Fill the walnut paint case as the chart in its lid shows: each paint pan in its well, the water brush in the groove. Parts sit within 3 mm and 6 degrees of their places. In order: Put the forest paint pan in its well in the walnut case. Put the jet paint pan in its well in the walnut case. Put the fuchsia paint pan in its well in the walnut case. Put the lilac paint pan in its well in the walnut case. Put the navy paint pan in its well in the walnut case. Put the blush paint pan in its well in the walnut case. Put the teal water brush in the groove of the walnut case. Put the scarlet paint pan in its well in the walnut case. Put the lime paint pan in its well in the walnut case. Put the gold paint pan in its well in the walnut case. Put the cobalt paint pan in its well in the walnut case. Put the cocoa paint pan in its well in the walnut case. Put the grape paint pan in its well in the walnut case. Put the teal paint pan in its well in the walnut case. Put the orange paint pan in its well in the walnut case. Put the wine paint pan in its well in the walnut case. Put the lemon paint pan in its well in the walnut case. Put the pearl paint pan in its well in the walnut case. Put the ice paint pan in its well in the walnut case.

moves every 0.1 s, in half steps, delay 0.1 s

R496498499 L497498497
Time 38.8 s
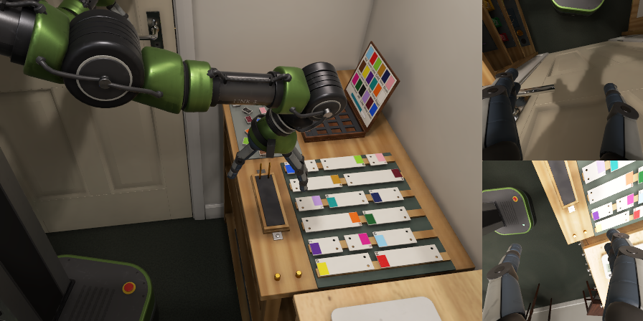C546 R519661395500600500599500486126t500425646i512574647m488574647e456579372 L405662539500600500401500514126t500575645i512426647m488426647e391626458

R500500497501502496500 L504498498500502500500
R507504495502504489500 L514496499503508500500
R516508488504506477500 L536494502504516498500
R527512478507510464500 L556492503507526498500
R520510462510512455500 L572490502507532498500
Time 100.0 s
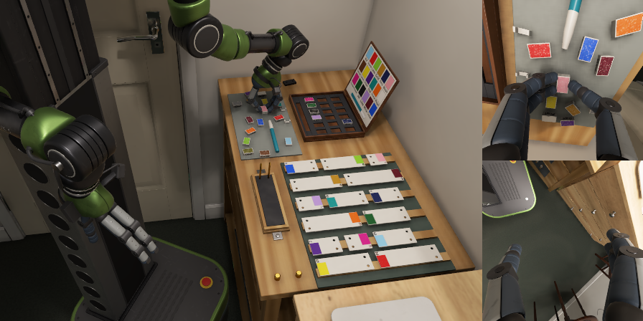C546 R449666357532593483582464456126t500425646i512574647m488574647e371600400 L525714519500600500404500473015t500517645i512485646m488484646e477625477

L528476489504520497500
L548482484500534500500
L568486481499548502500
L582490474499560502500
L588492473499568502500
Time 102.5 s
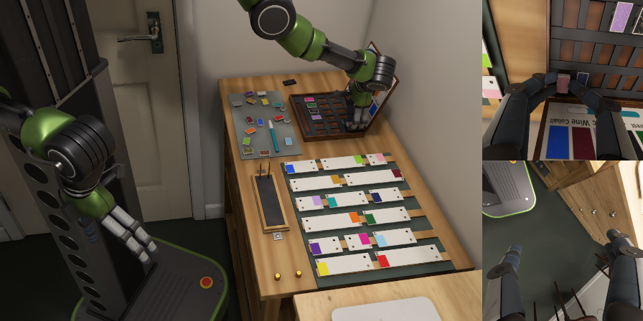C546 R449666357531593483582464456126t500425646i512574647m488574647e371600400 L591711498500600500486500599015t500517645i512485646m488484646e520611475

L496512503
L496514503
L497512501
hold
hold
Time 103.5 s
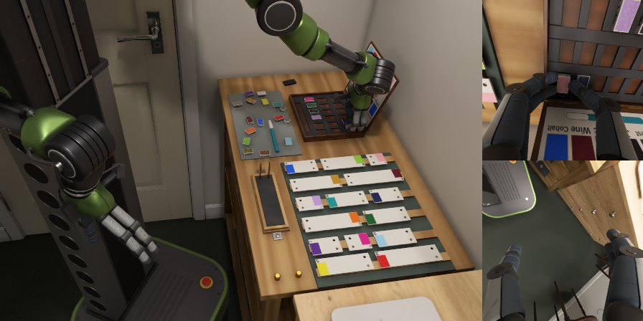C546 R450666356531593483583464456126t500425646i512574647m488574647e371600400 L591714499500600500485500599015t500517645i512485647m488484646e523609475

Lt500501500i500498500m500498500
Lt500503500i500497500m500497500
Li500497500m500497500
Lt500503500i500497500
Lt500503500i500497500m500497500
Li500496501m500496501
L497496501t500504501i500496501
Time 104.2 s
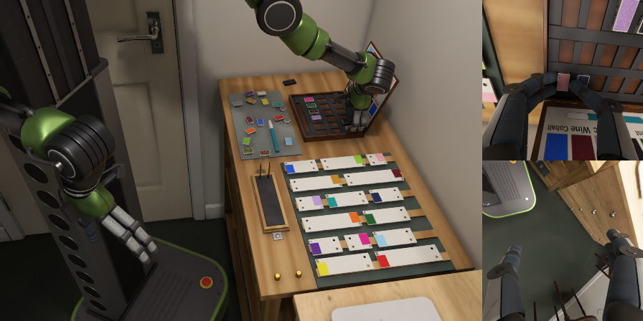C546 R449666357531593483583464456126t500425646i512574647m488574647e371600400 L591714499500600500485500599019t500519645i512483646m488483646e523609475

L497492501i500496501m500496501
L496486500500498500500t500504501i500496501m500496501
L492480498
L478474495500486500500t500501500i500499500m500499500
L454470490500470500500t500499500i500501500m500501500
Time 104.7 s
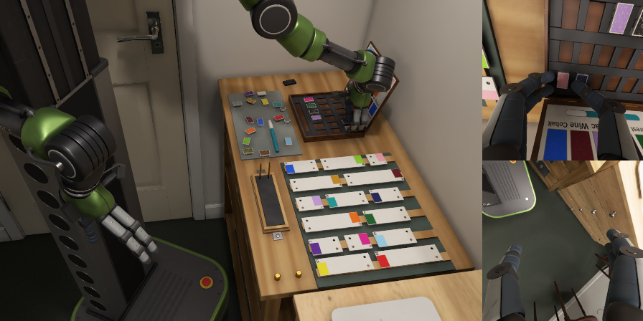C546 R450666357531593483583464456126t500425646i512574647m488574647e371600400 L591711499500600500484500599027t500523646i512479647m488479647e521610475

L430474487500450500500
L412478483500436500500
L403484483500428500500
L402488482500424500500
L402494482500424500500
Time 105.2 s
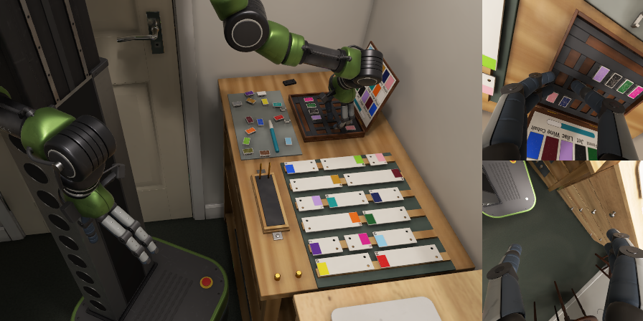C546 R449666356531593483583464456126t500425646i512574647m488574647e371600400 L577707496500600500450500587025t500522645i512480647m488480647e506618474

L402496482499424502500
L401500484499424502500
L401502484500424500500
L397504482498426495500
L395506481499426488500
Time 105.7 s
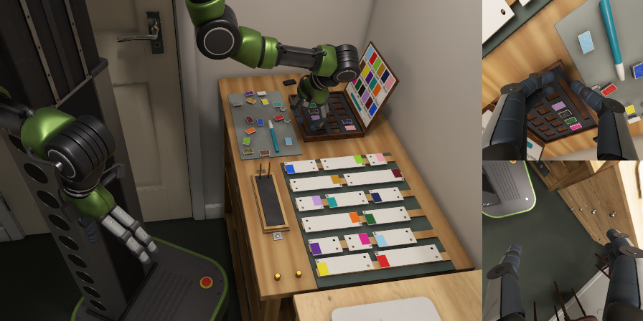C546 R449666357531593483583464456126t500425646i512574647m488574647e371600400 L554707492501600500409501541025t500522645i512480647m488480647e490623474

L397512482499428488500
L403516483499434493500
L422518485497446496500
L445520490496464503500
L468516493498480504500
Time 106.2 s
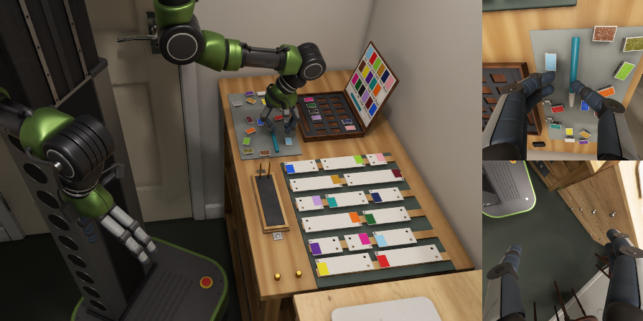C546 R449666356532593483582464456126t500425646i512574647m488574647e371600400 L534709489507600502400507494025t500522645i512480647m488480647e469626471

L486510497
hold
hold
hold
hold
L498504499499500502500t500498500i500502500m500501500
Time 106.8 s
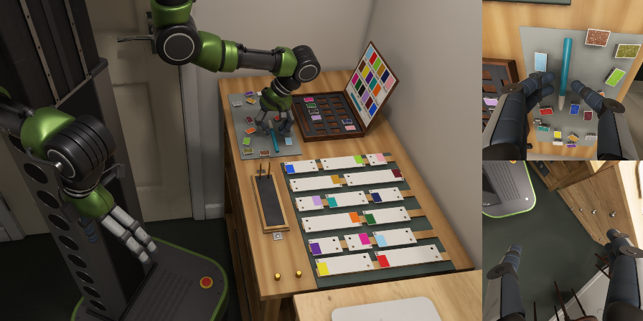C546 R449666357532593483582464456126t500425646i512574647m488574647e371600400 L531711488505600501401505488025t500522645i512480647m488480647e467626470

L499510497497500505500t500495499i500504499m500504499
L499516497498500508500t500499500i500501500m500501500
L501520498498500508500t500496499i500504499m500504499
L500520500499500506500t500499500i500501500m500501500
L500518500t500496499i500503499m500503499
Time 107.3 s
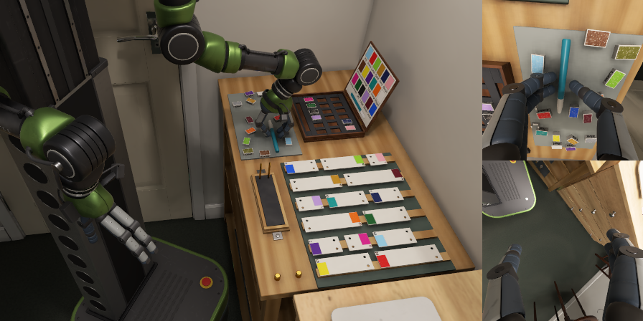C546 R449666357532593483582464456126t500425646i512574647m488574647e371600400 L531714488502600500401502488019t500519645i512483646m488482646e470626471

Lt500501501i500499501m500499501
Lm500499501
hold
Li500499500
hold
Lt500502500
Lt500495500i500505500m500506500
hold
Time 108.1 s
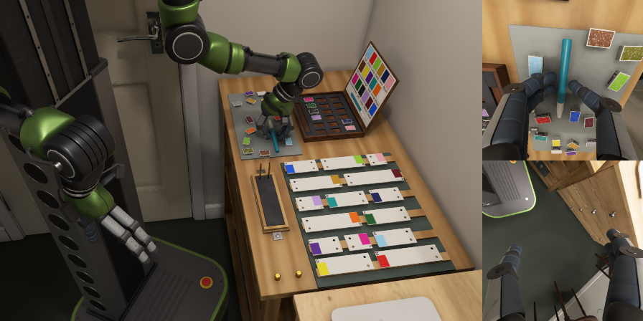C546 R449666356532593483582464456126t500425646i512574647m488574647e371600400 L531716488500600500401500488018t500518645i512483647m488482647e472626471

Li500505500
Lt500498499i500502499m500503499
Lt500495498i500504498m500505498
Li500504498
L500490500501500498500
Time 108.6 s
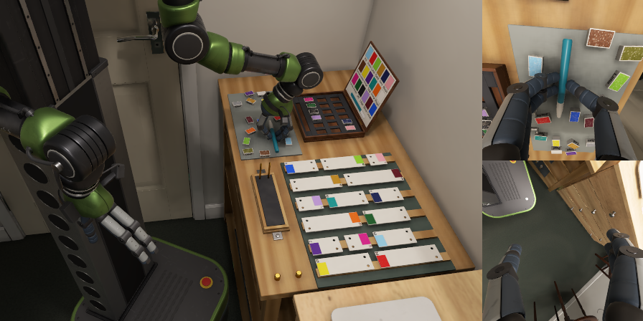C546 R449666356532593483582464456126t500425646i512574647m488574647e371600400 L531716488500600500401500488008t500513645i512487646m488487647e472626471

L498470499502500492500
L500460500502498487500
L501464503502490487500
L507472508501474489500
L511480514500454491500
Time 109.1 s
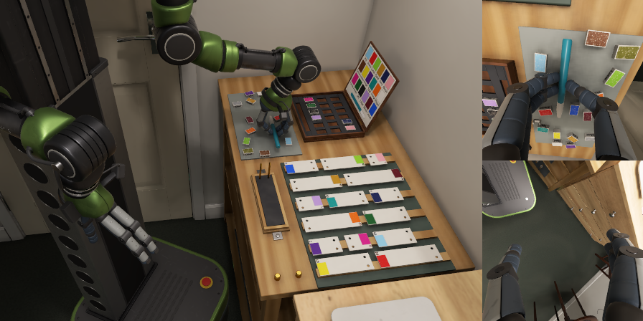C546 R449666357532593483582464456126t500425646i512574647m488574647e371600400 L531711488506600501401506486008t500513645i512488646m488488646e467626470

L519482521498432495500
L523486525498416499500
L527488527495406506500
L525490526494404513500
L524492528492404516500
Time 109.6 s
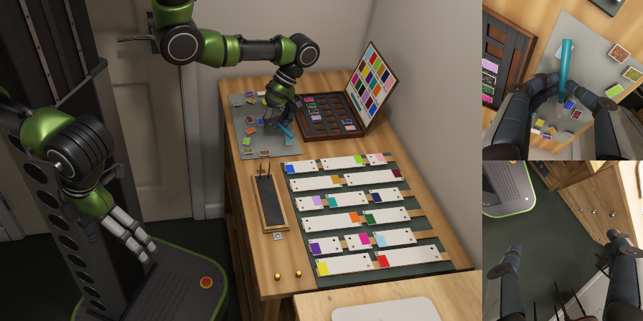C546 R449666356532593483582464456126t500425646i512574647m488574647e371600400 L535707492507600504420508441008t500513645i512488646m488488646e468626471

L524492528493406519500
L526494529495406518500
L525496526499406515500
L525496526503404513500
L524496528506404510500
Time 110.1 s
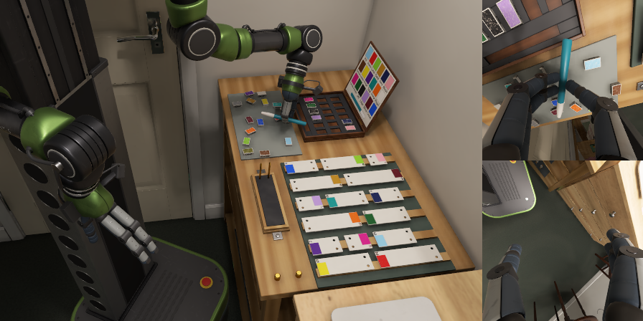C546 R449666357532593483582464456126t500425646i512574647m488574647e372600400 L541706498493600500478498403008t500513645i512488646m488488646e477625475

L524498528508404511500
L522498527511404510500
L523500525512404511500
L523500525512404511500
L525502526514406512500
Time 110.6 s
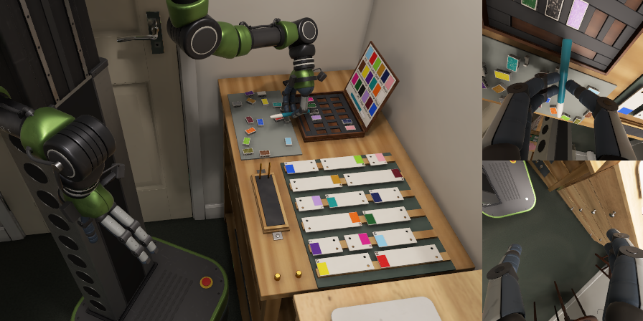C546 R449666357532593483582464456126t500425646i512574647m488574647e371600400 L545706504486599498541504409008t500513645i512488646m488488646e477625476

L525504526517406511500
L527504527519406512500
L527506527520406510500
L527508527520410510500
L525510526520418510500
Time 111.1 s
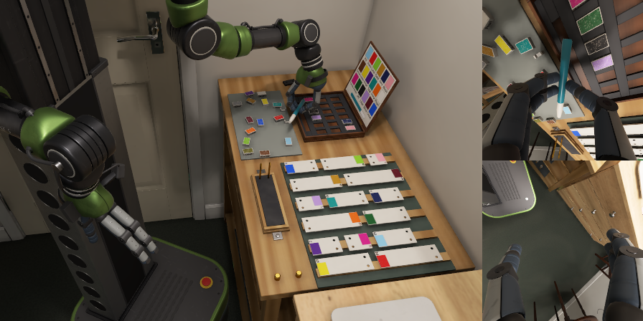C546 R449666357532593483582464456126t500425646i512574647m488574647e371600400 L551707510478597497592520465008t500513645i512488646m488488646e477625475

L523512521516434508500
L517512515511452505500
L511510510508472502500
L504506504
hold
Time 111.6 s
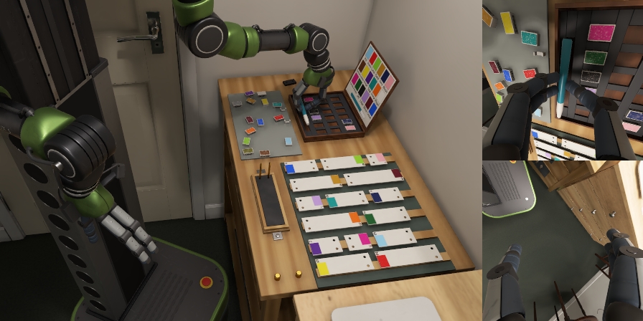C546 R449666357532593483582464456126t500425646i512574647m488574647e371600400 L556709515474596496596527512008t500513645i512488646m488488646e481625477

hold
hold
hold
hold
L500508500500498500500
L500514500499496502500
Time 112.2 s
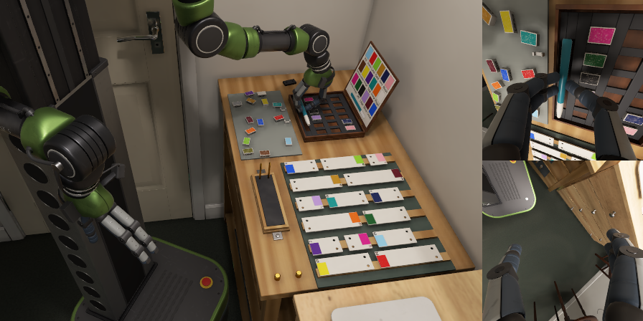C546 R449666357532593483582464456126t500425646i512574647m488574647e371600400 L556710515474596496596526513008t500513645i512488646m488488646e481625477

L500518500
L501516498
L501510498
hold
hold
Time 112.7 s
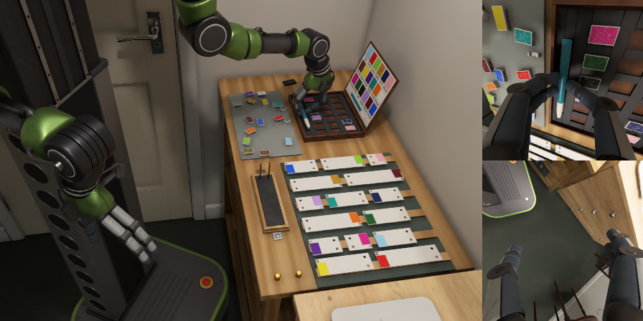C546 R449666357532593483582464456126t500425646i512574647m488574647e371600400 L556713515473596496595527515008t500513645i512488646m488488646e483625478

hold
Li500502500m500503499
L498496499t500499500i500501500m500501500
L498494499t500501500i500499500m500499500
L498490499t500502500i500498500m500498500
L496482498500502500500t500503500i500497500m500497500
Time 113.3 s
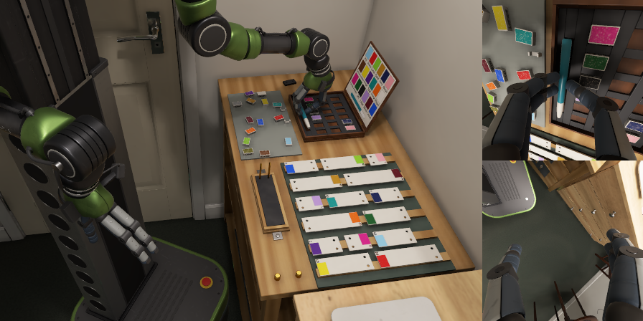C546 R449666357532593483582464456126t500425646i512574647m488574647e371600400 L556713515473596496595527515010t500514645i512487646m488487647e482625478

L494474499499506497500
L487472498496518494500t500502500
L479474496493532492500t500502500m500499500
L472478493490546488500
L470482494489556486500
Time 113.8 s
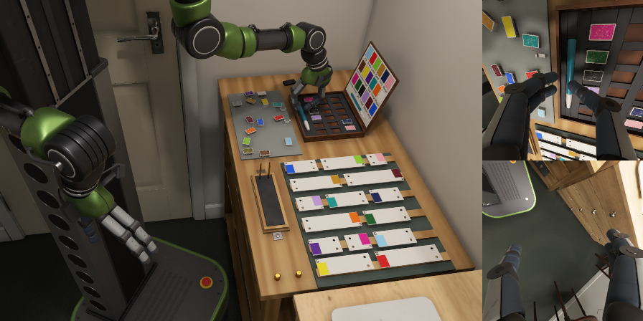C546 R449666357532593483582464456126t500425646i512574647m488574647e371600400 L554708515476597496597524502015t500517645i512484647m488484647e479625476

L466488492489560486500
L468492493489562486500
L466496492491564487500i500499500
L468498493492564485500
L465500494494564486500
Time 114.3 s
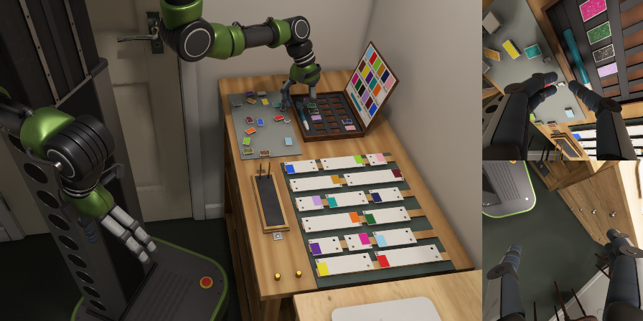C546 R449666357532593483582464456126t500425646i512574647m488574647e371600400 L547706513485599498590513458016t500517645i512484647m488484647e473626473

L465502494496564487500
L465506494496564487500
L466510492497562487500
L468514493497558487500
L470518494499552488500
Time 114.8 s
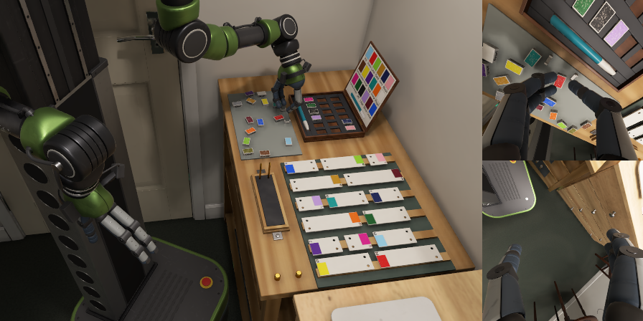C546 R449666357532593483582464456126t500425646i512574647m488574647e371600400 L540707512495600499561503421017t500517645i512483647m488484647e470626472

L476520495500538491500
L482520495500524496500
L490514497501512498500
hold
hold
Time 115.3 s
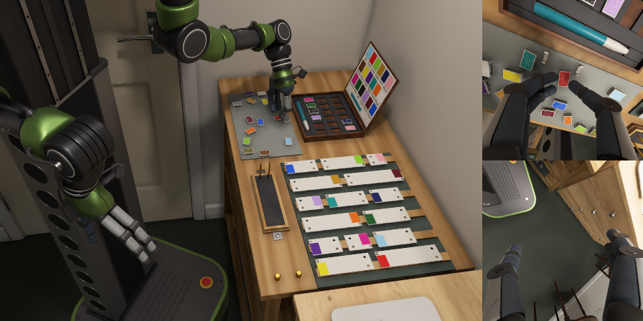C546 R449666357532593483582464456126t500425646i512574647m488574647e371600400 L536711511500600500542500409017t500517645i512483647m488484647e470626471

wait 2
L500504496500502500500t500504500i500496500m500496500
L498508495500504500500
L498516495
L499522497m500498500
L499522497
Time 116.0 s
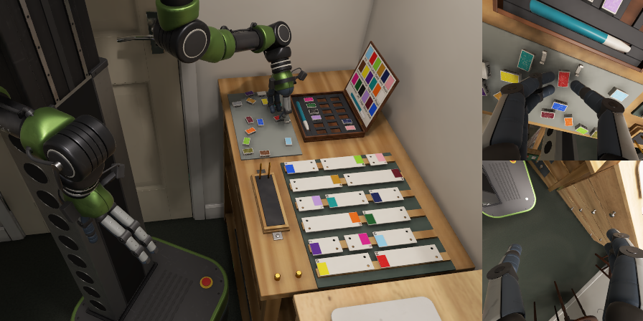C546 R449666357532593483582464456126t500425646i512574647m488574647e371600400 L536713510500600500540500408023t500521645i512480647m488480647e470626472

L500516500
hold
hold
hold
Lt500496500i500504500m500505500
Lt500495500i500505500
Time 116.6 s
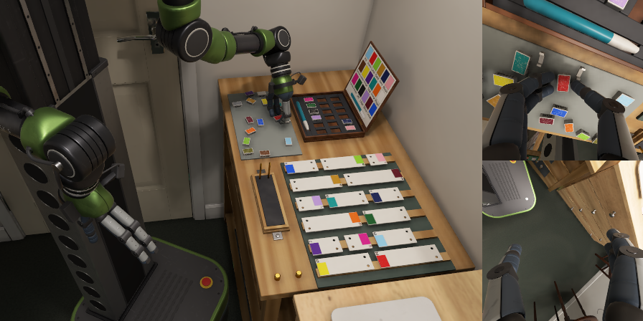C546 R449666357532593483582464456126t500425646i512574647m488574647e371600400 L536716510500600500540500408025t500521645i512479647m488479647e471626473

Li500505500m500505500
Li500502499m500502499
Lt500495498i500504498m500504498
hold
L500498500t500495498m500504499
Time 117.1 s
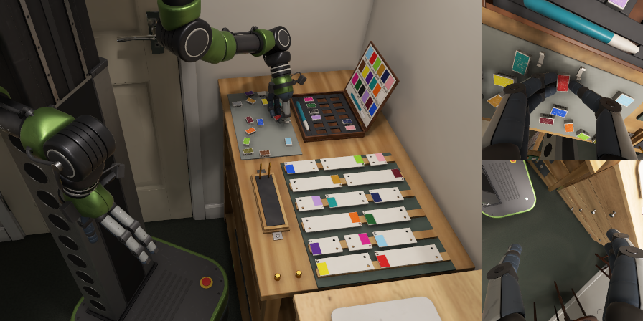C546 R449666357532593483582464456126t500425646i512574647m488574647e371600400 L536716510500600500540500408016t500517645i512484646m488484646e471626473

L500482500
L500464500500502500500
L504458500500508500500
L510464503500518500500
L521472506500538500500
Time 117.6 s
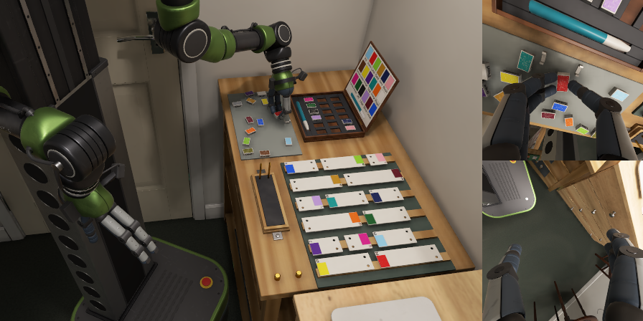C546 R449666357532593483582464456126t500425646i512574647m488574647e371600400 L536711511500600500539500408015t500517645i512484646m488484646e470626472

L532476512500558500500
L544480515500580500500
L549482518500594500500
L552484517500600500500
L552486517503602499500
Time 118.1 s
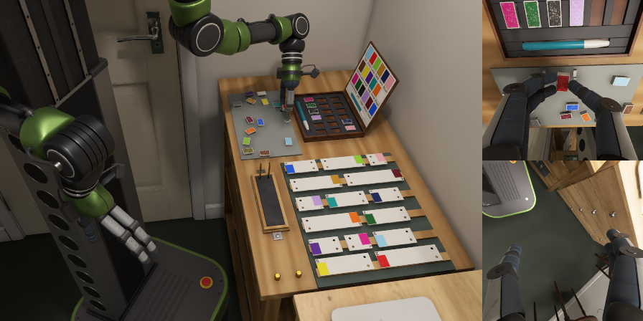C546 R449666357532593483582464456126t500425646i512574647m488574647e372600400 L543707513500600501495501400015t500517645i512484646m488484646e480625479

L550490516507602495500
L548490515512602490500
L548492515511604492500
L550492516506606496500
L552494517500606509500
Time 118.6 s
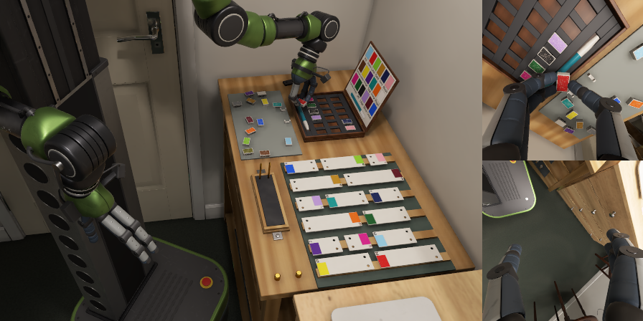C546 R449666357532593483582464456126t500425646i512574647m488574647e371600400 L554705517506600504427507432015t500517645i512484646m488484646e493622485

L552494517496604516500
L552496517496604516500
L552496517497604510500
L549498518500604504500
L549498518500604500500
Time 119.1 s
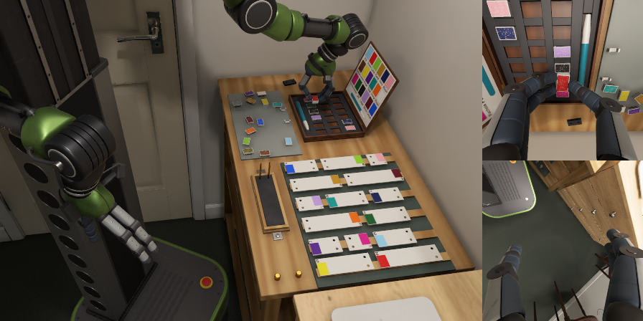C546 R450666357531593483583464456126t500425646i512574647m488574647e371600400 L566704521500600500400500503015t500517645i512484646m488484646e510614489

L547498517500604500500
L550498516500604500500
L552500517501604498500
L552504517501602498500
L549506518501596498500
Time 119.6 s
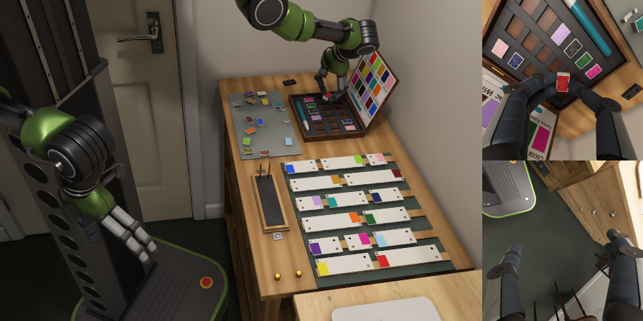C546 R449666357532593483582464456126t500425646i512574647m488574647e371600400 L577704525500600499431500572015t500517645i512484646m488484646e515612487

L546506516501584498500
L536506514501562498500
L527506509501542498500
hold
L505502503
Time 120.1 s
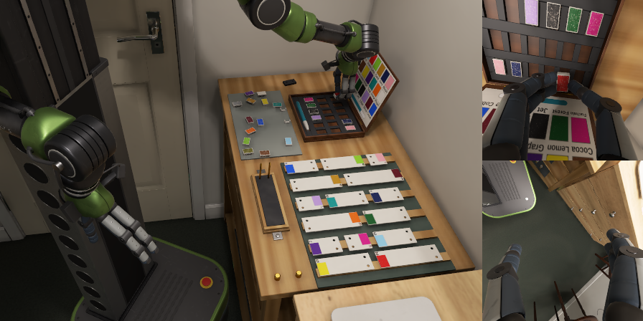C546 R449666357531593483583464456126t500425646i512574647m488574647e371600400 L586706529499600499481501598015t500517645i512484646m488484646e517611487

L500500500
hold
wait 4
L496498498
hold
hold
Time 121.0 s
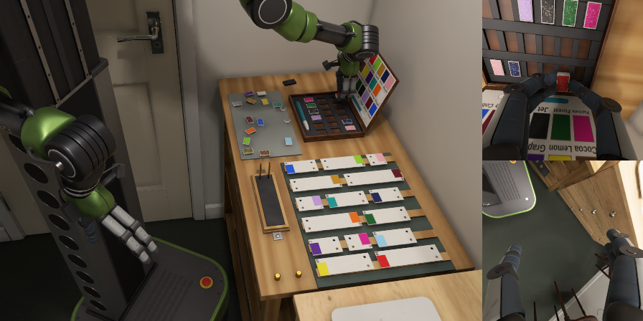C546 R450666357531593483583464456126t500425646i512574647m488574647e371600400 L587706529500600500485500599015t500517645i512484646m488484646e517611487

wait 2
R498510499e500510500 L498506499e500508500
R498522499e500522500 L498520499e500522500
R498532499e500532500 L498528499e500532500
R498526499e500530500 L498526499e500530500
hold
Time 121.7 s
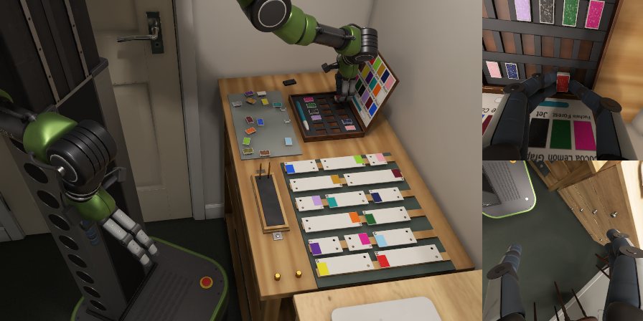C546 R450669357532593483582464456126t500425646i512574647m488574647e372603400 L587709529500600500485500599015t500517645i512484646m488484646e517614487

R496506498
R496502498
hold
hold
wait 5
L497504501502502501500
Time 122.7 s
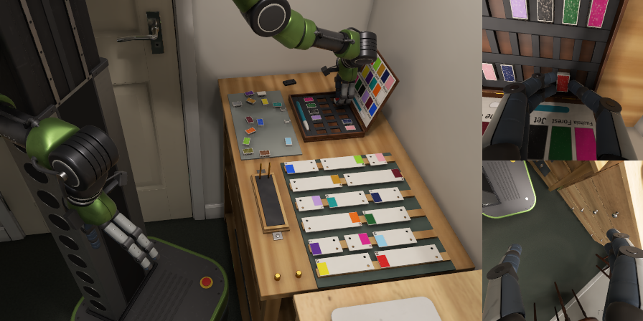C546 R450671357531593483583464456126t500425646i512574647m488574647e372605400 L587711529500600500485500599015t500517645i512484646m488484646e517616487

L496510503502504501500
L497512501
L496510500
L498506499
hold
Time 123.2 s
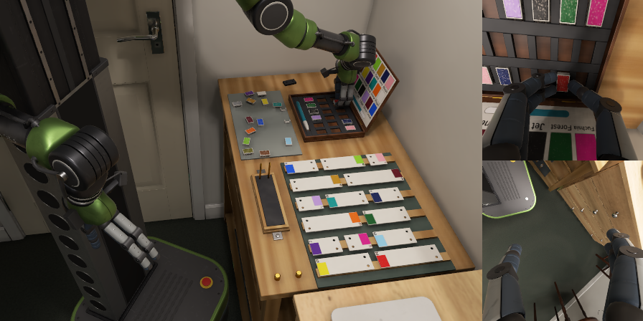C546 R450671357531593483583464456126t500425646i512574647m488574647e372605400 L587714530499600500486500599015t500517645i512484646m488484646e519615488

hold
hold
Lt500497499i500502500
L498496499t500499500i500501500m500501500
Lt500501500i500499500m500499500
Lt500502500i500498500m500498500
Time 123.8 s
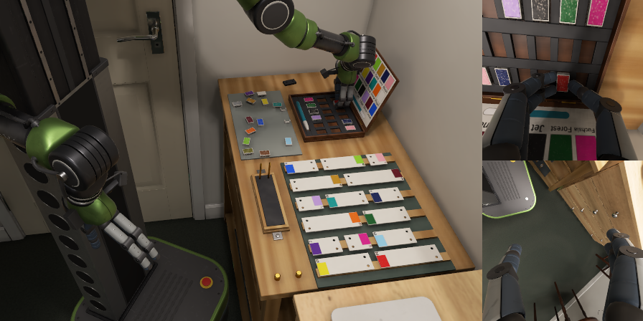C546 R450671357531593483583464456126t500425646i512574647m488574647e372605400 L587714530499600500486500599016t500517645i512483646m488484647e519615488

Lt500503500i500497500m500497500
hold
Lm500498500
Lt500501500
L498496499t500501500m500499500
L498494499i500499500
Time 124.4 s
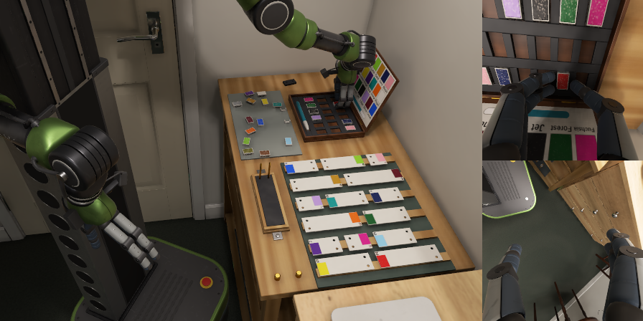C546 R450671357531593483583464456126t500425646i512574647m488574647e372605400 L587714530499600500486500599023t500520645i512480646m488480647e519615488

L496488498
L493482496500498500500
L486476493500496500500
L463474479500486500500
L438474462500474500500
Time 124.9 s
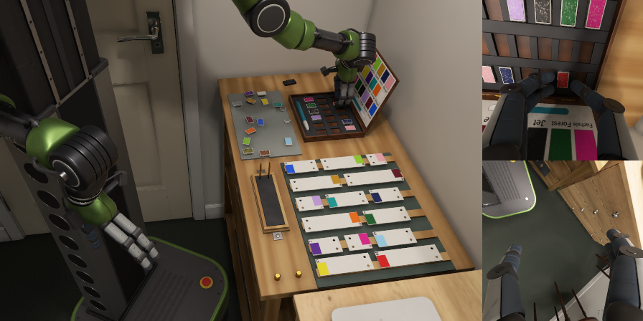C546 R450671357531593483583464456126t500425646i512574647m488574647e372605400 L586711529499600500486500599024t500521645i512480647m488480647e516617487

L411478446500460500500
L396480436500450500500
L387486430500444500500
L384490428500442500500
L384494428500442500500
